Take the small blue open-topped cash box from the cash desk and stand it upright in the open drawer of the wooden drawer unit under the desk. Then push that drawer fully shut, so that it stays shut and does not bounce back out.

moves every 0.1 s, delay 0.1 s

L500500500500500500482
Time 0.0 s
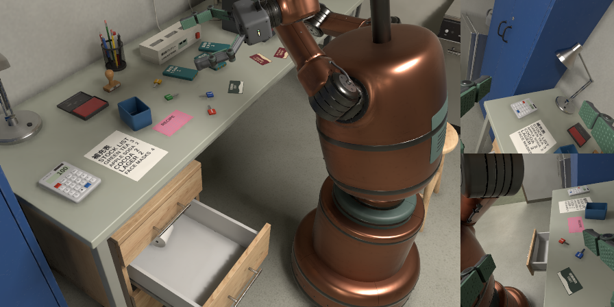C542 R525646597469542415406498533138e592690670 L476613467406527478473484595138e528621563

L496504503499502499500
L489512509498505497500
L478522517496510494500
L469532526495515491500
L463539531494518490500
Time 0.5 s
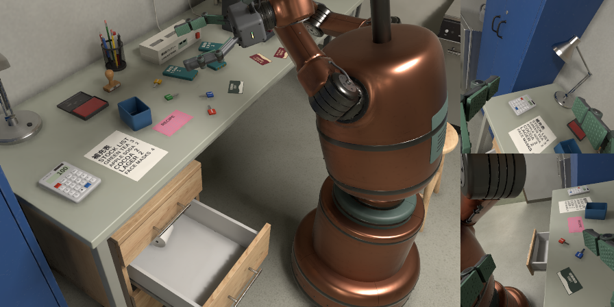C542 R525647597469542415406498533138e592691670 L470618471406532486481488597120e526623563

L461542534493520489500
L461543536493521489500
L462544537493521488500
L463544537493521488500e488515499
L464544537493521488500e495506499
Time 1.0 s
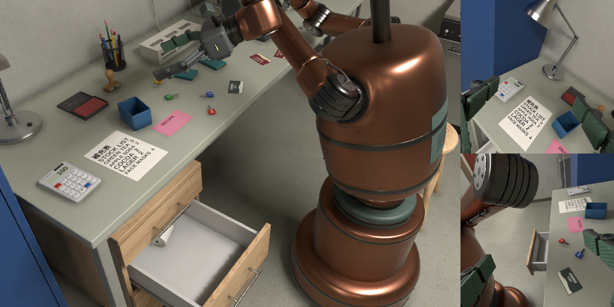C542 R525646597469542415406498533138e592690670 L455636485411546507507499600120e521630563

L465543538494521488500e499500499
L466543538494521489500e497502499
R501499500 L467543539494521489500
L469544539494521489500e488514498
L469545540494521488500e492506498
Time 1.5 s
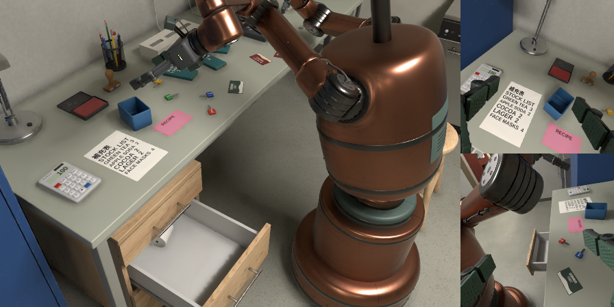C542 R525646597469542415406498533138e592690670 L442651499423559525533504594120e520631563

L471544541494521489500e492506497
R501499499 L472543542494521489500e491508497
L473543543494521489500
L474544543494521489500
L476544543495521489500
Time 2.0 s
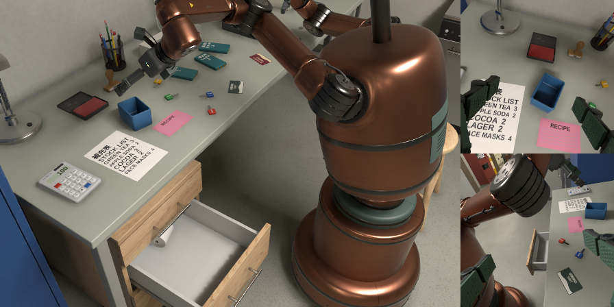C542 R525646597469542415406498533138e592690670 L430669516443573538559504580120e516635562

L480539539496519491500
L484533533497516492500
L490522523498511495500
L495512512
hold
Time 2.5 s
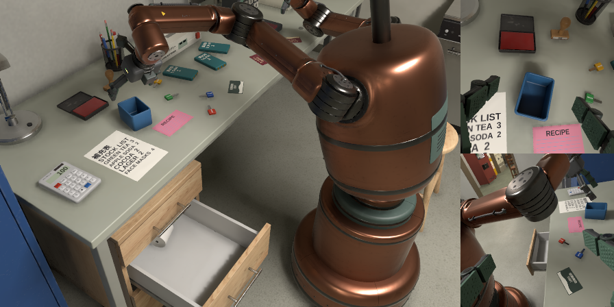C542 R525646597469542415406498533138e592690670 L423683530463581545577500564120e509644560

L500501501
hold
hold
L500513502e502505503
L500527503e502513505
L499542506e502522507
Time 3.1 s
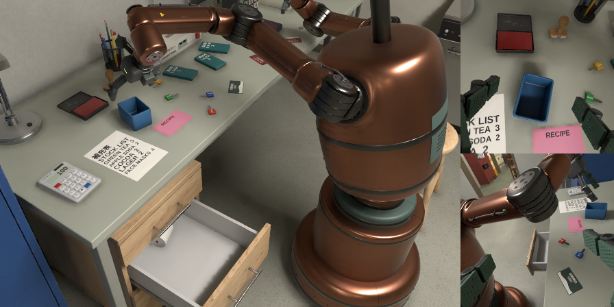C542 R525646597469542415406498533138e592690670 L423684530463581545577500564120e509644560

L499549507e502527508
L498547507e502526507
L498541507500500500460e501524505
L497533506499500500460e501518503
L496526506499500500460
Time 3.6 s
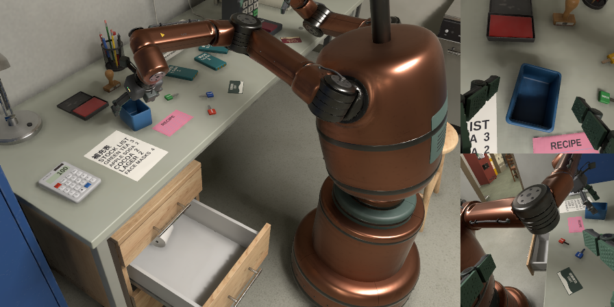C542 R525646597469542415406498533138e592690670 L422703533463581546577500564119e510655563

L497517504500500500460
L498509503500500500460
L500503501500500500464
hold
hold
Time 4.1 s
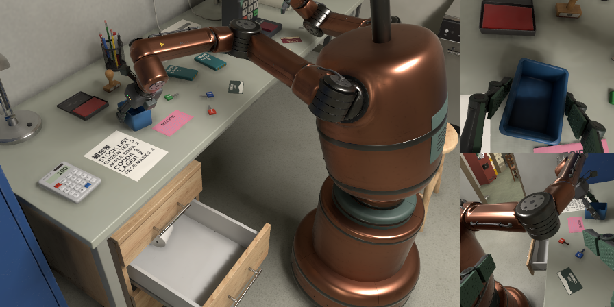C542 R525646597469542415406498533138e592690670 L421708535463581545577500563082e510657563

hold
hold
hold
hold
R501497499 L500497499500500500504e500504500
R502491499e505488502 L500490499e500511498
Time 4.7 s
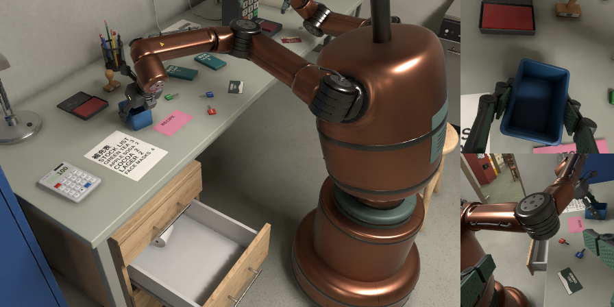C542 R525646597469542415406498533138e592690670 L421708535463581545577500563071e510657563

R502482498e510476502 L501481499e502513495
R503473498501500501500e514466501 L502471499501500501500e503511492
R503466498e513459499 L502464499e504507489
R502467499e512461497 L501466499e504502487
R501468500e511462496 L500468500e504498487
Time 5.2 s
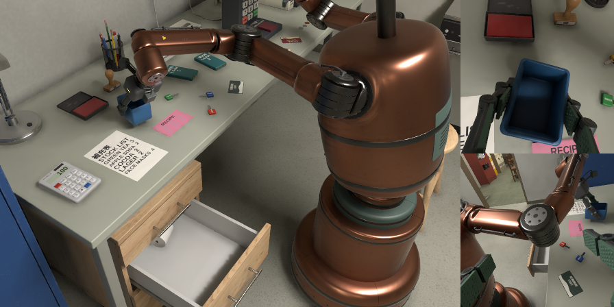C542 R526637596469542415406498533138e596678670 L421699534462581545577500564071e511661560

R500471500e511465496 L500471500e504494487
R500472500e510467495 L501472500e505492487
R500472500e510467495 L501472500e505491487
R500472500e510467495 L500473500e505492486
R500473500e510467495 L500473500e504493485
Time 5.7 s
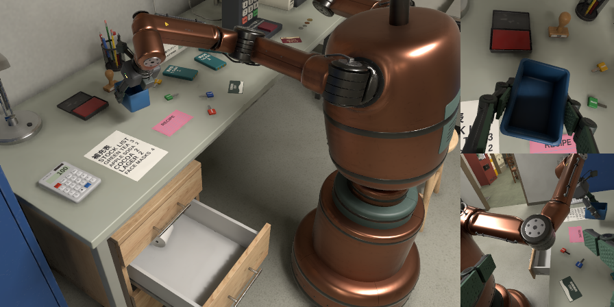C542 R526626596469542415406497533138e600664668 L421687534462581545577500564071e513658555

R499473501e510467495 L500474500e503495483
R499477501e511469495 L500478500500500500500e503498482
R498484501499500499500e511474496 L500484501e503505481
R498492501 L500493501e501511484
Le500511490
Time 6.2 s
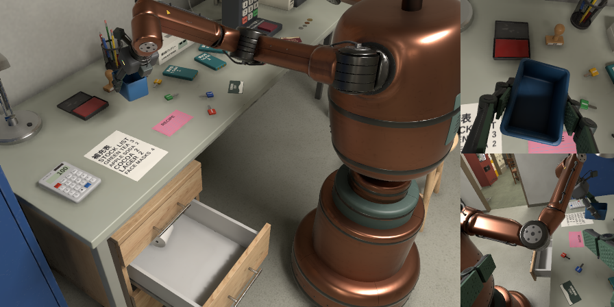C542 R525617597469542415406498533138e604652666 L421678535463581545577500564071e514658548

hold
hold
L500497499500500500500
hold
hold
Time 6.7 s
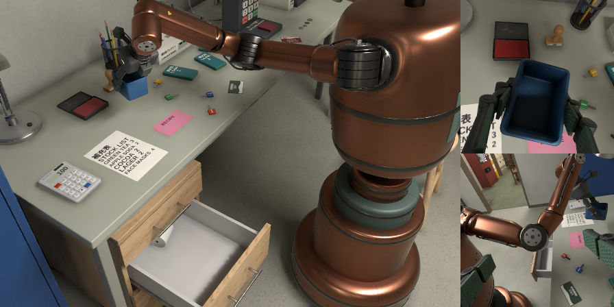C542 R525617597469542414406499533138e604652666 L421679535463581545577500564071e514660547

L507501490500497500500
L515503477500492500500e508506506
L525507460500485500500e514500513
L533510448500480500500e517494518
L537512441500477499500e517487520
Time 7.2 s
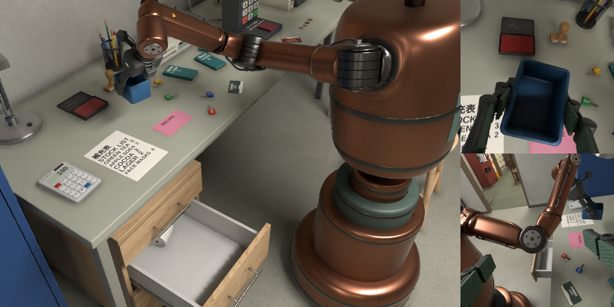C542 R525616597469542414406499533138e604652666 L425680527458581542570500571071e518660550

L540514437499476499500e515491516
L542515436499476498500e512499510
L542515435499475499500e508507504
L542514434499475499500e505512500
L541514434499474499500e502513497
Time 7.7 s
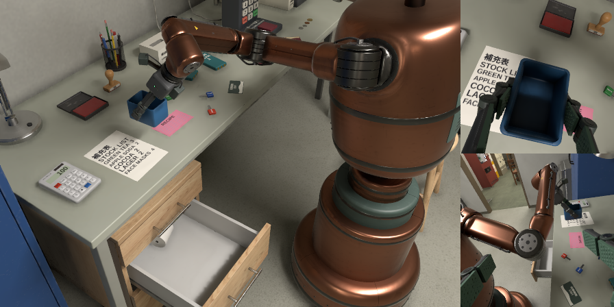C542 R525616597469542414406499533138e604652666 L441685502447580526544500590071e522660554

L541514434499474499500e499513494
L541514435500474499500
L541517435500475499500
L540520437500477499500
L539527440499479499500
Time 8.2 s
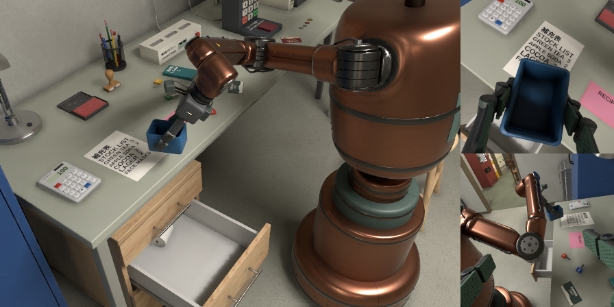C542 R525616597469542414406499533138e604652666 L457692476442581507510500599071e521666550

L538534443499482500500e495525482
L535543449499485500500e498529481
L533550454499489500500e501533480
L529558461500493499500e506539481
L524563468e512541482
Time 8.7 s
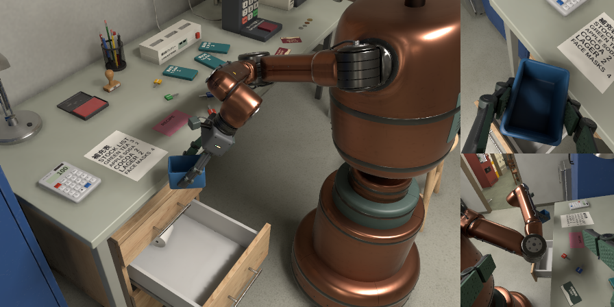C542 R525616597469542414406499533138e604652666 L471708455442581494489500599071e520678542

L519568475e518541485
L513571481e523539489
L507573487499499500500e527535493
L500574492e527529497
L492574498499498500500e526523500
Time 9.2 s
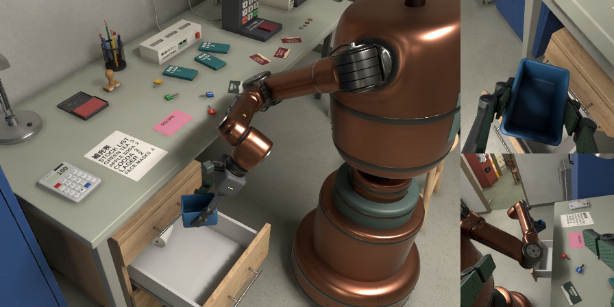C542 R525616597469542415406499533138e604652666 L476732447442581492487500599071e526691538

L485573503500497500500e522517501
L478572508500497500500e518513502
L473570512500496500500e513509501
L470569515500496500500e509507499
L469567516500496500500e505507496
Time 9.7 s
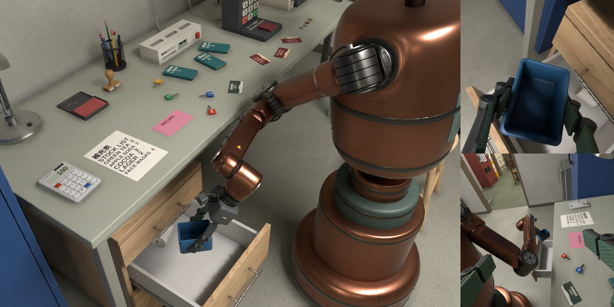C542 R525616597469542415406499533138e604652666 L471762447443581490484500599071e534699537

L472568515500496500500e502509492
L475568513e501512487
L481568510e501515483
L487568507500499500500e506521478
L492567505e507523474
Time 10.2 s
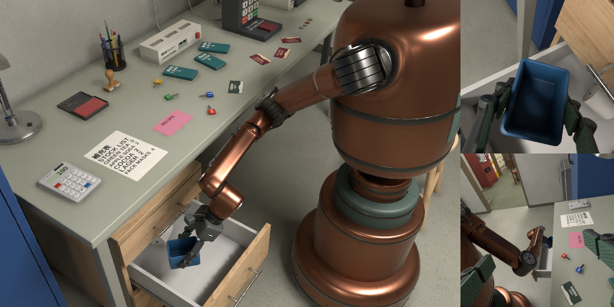C542 R525616597469542415406499533138e604652666 L460789452443581488479500598071e535703533

L495567503e507523471
L497561502e504520471
L499553502e502517473
L499540501e501513478
L499529501500500500500e500509483
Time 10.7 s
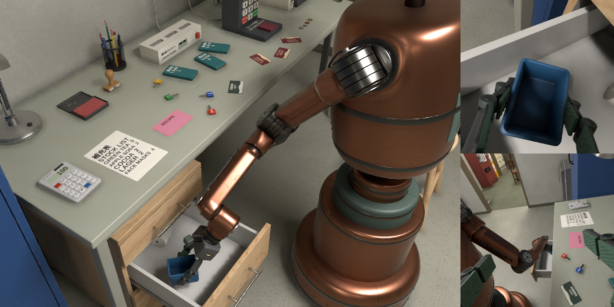C542 R525616597469542415406499533138e604652666 L458817453443581487478500598071e537713520

L500521501e500506487
L500518500e499505488
L500513500
hold
hold
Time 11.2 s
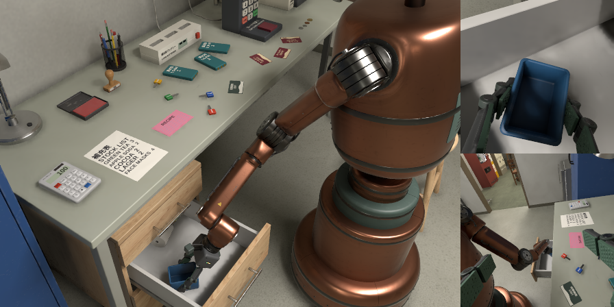C542 R525616597469542415406499533138e604652666 L458825453443581487478500598071e537715516

hold
hold
L500501501500500500525
hold
hold
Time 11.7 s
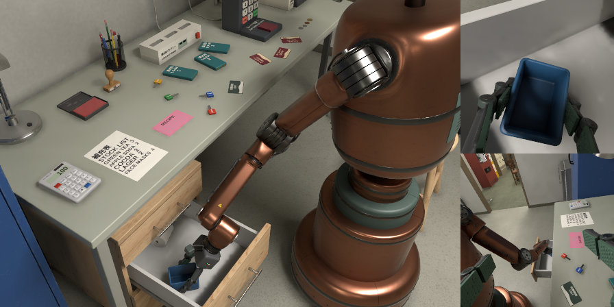C542 R525616597469542414406499533138e604652666 L458826453443581487478500598075e537715515

L500499500
hold
hold
L501496500
L503486501
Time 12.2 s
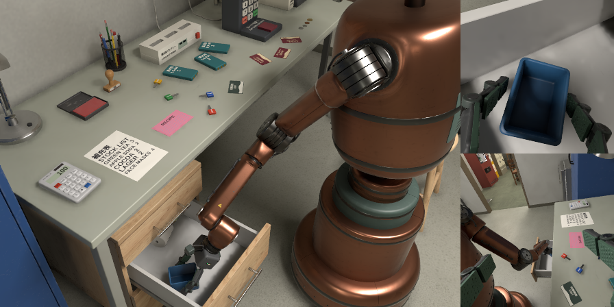C542 R525616597469542414406499533138e604652666 L458826453443581487478500598096e537715515

L506475501500501500500
L509465501
L512460499e509490525
L514457496500501500500e509490524
L517455490e508492521
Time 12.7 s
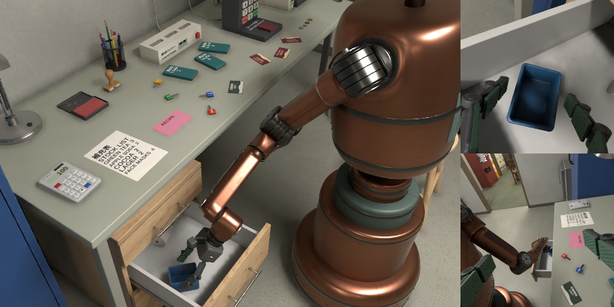C542 R525616597469542414406499533138e604652666 L462813453443581488479500598096e540712524

L523453482e509495516
L526450476e509498511
L529450471e507500505
L528452470e505502501
L525459473e503502498
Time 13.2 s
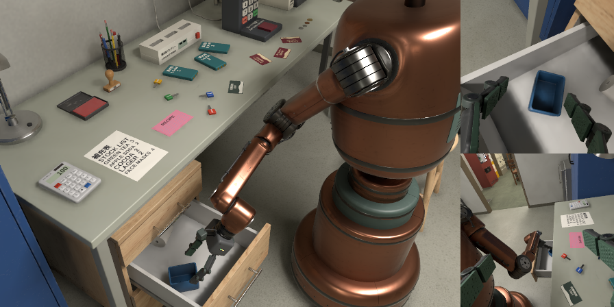C542 R525616597469542414406499533138e604652666 L472794445443581488479500598096e544711529

L520468478e501503497
L512480487e500502497
L506490493e500501498
Le500500499
hold
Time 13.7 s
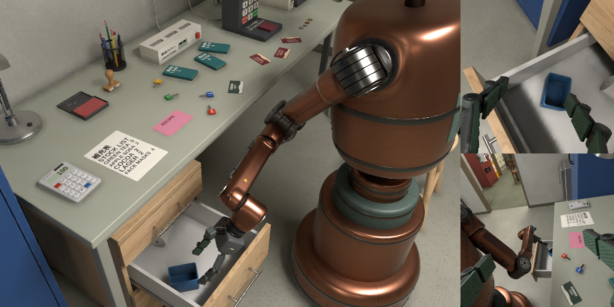C542 R525616597469542414406499533138e604652666 L477785439443581488479500598096e544712528

hold
L513499496501504499460
L526497491503509499460
L544495485506514498460e514523471
L555493481508518497460e516528459
L562494479509521496460e518531450
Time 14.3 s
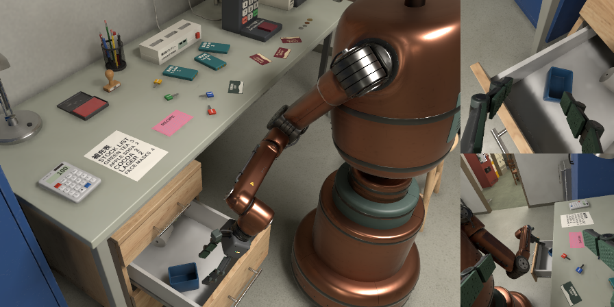C542 R525616597469542414406499533138e604652666 L483785437444582494486498599079e547715524

L565497479510523496460e521531443
L559509481510523496460e522529440
L550522484510522496460e522524442
L534536490509519496460e519518451
L518543495507515497465e514512461
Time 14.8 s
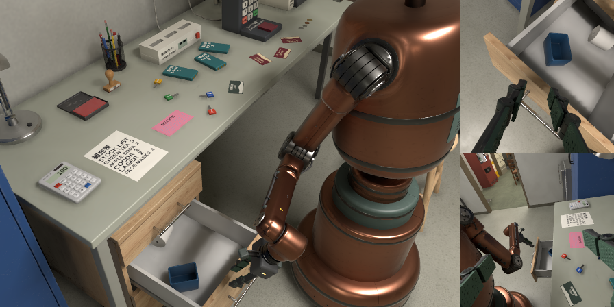C542 R525616597469542414406499533138e604652666 L508787429451584522518484597030e556728499

L502540502505510498500e507506476
L492530507502507499500e501502488
L485517510
L482508512
L481503513500500500500
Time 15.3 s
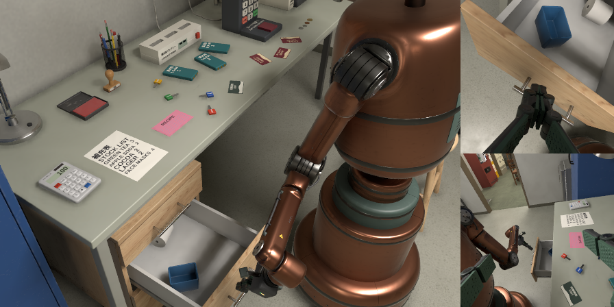C542 R525616597469542415406499533138e604652666 L508800430457584533529479593000e557729493

L479501515501500501500
L473500518502500503500
L465500523503500505500e486494511
L458500528504500507500e483493512
L455500530505500507500e483493512
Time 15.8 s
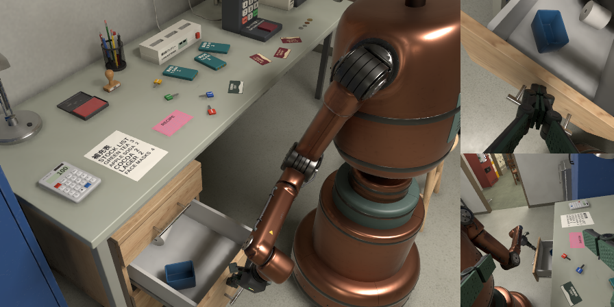C542 R525616597469542414406499533138e604652666 L498801436455582534530478593000e553728497

L455500530505500508500e484493510
L455500530505500508500e485493509
L455500531505500508500e485492509
L454500531505500508500e485492508
L454500531505501508500e485493506
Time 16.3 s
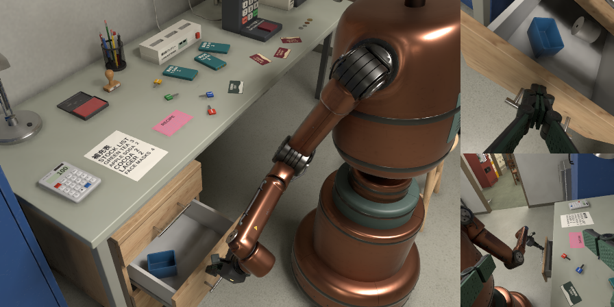C542 R525616597469542415406499533138e604652666 L481801448447575539532475591000e547725501

L454500531505501508500e485493505
L455500530505501509500e485493504
L455500530505500509500e486492503
L455500530505500509500e485492502
L455500530505500508500
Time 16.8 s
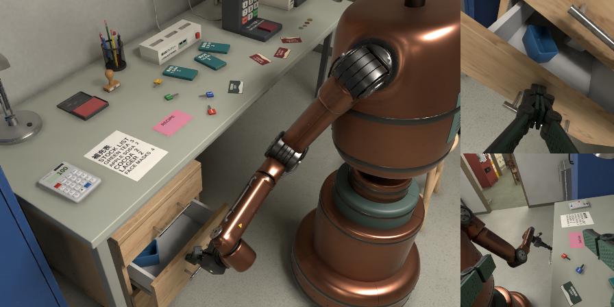C542 R525616597469542415406499533138e604652666 L464802459440566544536473589000e541722502

L457500529505500508500
L460500527504500507500
L467499522503500505500
L475499517502500503500
L482499512501500502500
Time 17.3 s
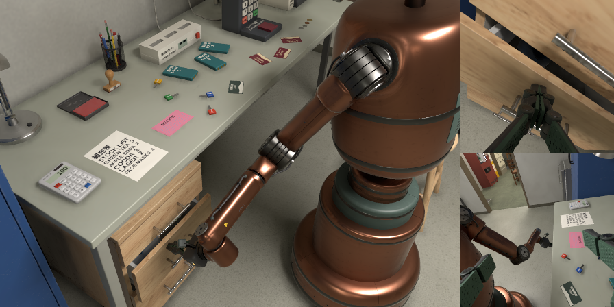C542 R525616597469542415406499533138e604652666 L449802469434558548538471588000e537720501

L486499509
L488499508e492495501
L490500507
L493500505
hold
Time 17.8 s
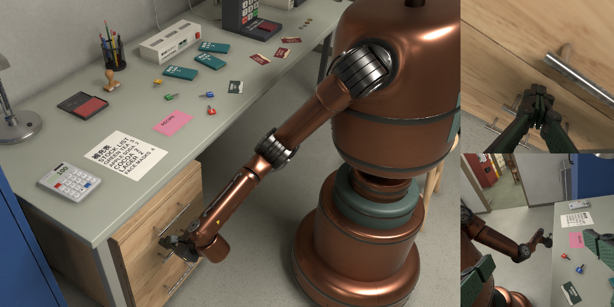C542 R525616597469542415406499533138e604652666 L443802474433556549539471587000e534718501

hold
hold
hold
hold
L499500500
